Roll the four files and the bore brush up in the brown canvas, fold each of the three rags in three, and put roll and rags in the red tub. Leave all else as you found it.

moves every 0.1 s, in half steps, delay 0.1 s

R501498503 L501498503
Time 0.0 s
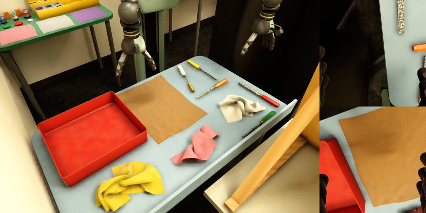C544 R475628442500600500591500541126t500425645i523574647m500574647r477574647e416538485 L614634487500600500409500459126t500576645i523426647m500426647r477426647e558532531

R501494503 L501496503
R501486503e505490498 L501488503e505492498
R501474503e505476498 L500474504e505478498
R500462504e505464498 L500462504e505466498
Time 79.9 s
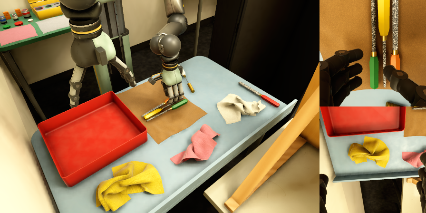C544 R465583357500600500580500560126t500425645i523574647m500574647r477574647e398493386 L510653425502600497453504588029t500524645i523478647m500477647r477478647e521612510

L586486519496528495500e522500522
L588488520497528493500e518500519
L592486517497528493500t500501500i500499500m500499500r500499500
L590490519499530494500
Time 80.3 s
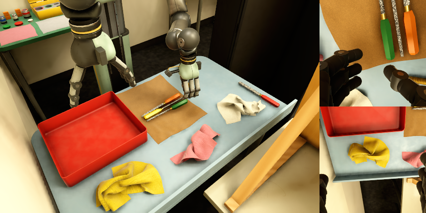C544 R465583357500600500580500560126t500425645i523574647m500574647r477574647e398493386 L530649429505600493474508596031t500525645i523477647m500477647r477477647e526612516

L590490519499530494500
L587492517499530494500
L584494517500528493500t500501500i500499500m500499500r500499500
L581496515500528493500
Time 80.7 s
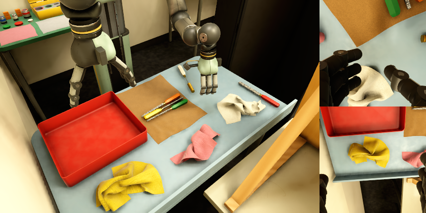C544 R465583357500600500580500560126t500425645i523574647m500574647r477574647e398493386 L550647432506599490497510599032t500526645i523476647m500476647r477476647e525613519

L578496513501526496500
L573498513502526497500
L575500514502528497500
L578500513502528497500
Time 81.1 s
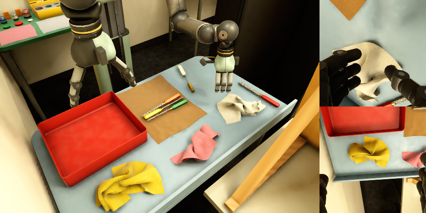C544 R465583357500600500580500560126t500425645i523574647m500574647r477574647e398493386 L565647434507599490515509598034t500526645i523475647m500475647r477475647e525613516

L580502512503530495500
L580504512505532496500
L585506513504534498500
L586508511504534498500
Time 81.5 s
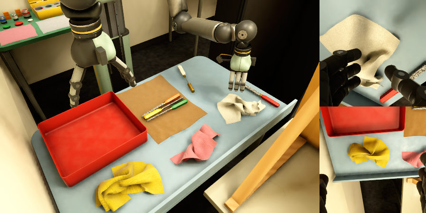C544 R465583357500600500580500560126t500425645i523574647m500574647r477574647e398493386 L585648437507599491540505592034t500527645i523475647m500475647r477475647e527611511

L582508511504532498500
L577508510504532498500
L574508511504530498500
L570510510504528498500
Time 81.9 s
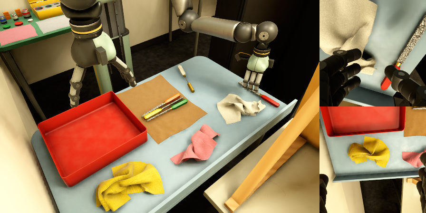C544 R465583357500600500580500560126t500425645i523574647m500574647r477574647e398493386 L603650439505600493562503579034t500527645i523475647m500475647r477475647e534606504

L564510509504524501500
L553512504504520501500
L545510504503518499500
L534512503503514499500
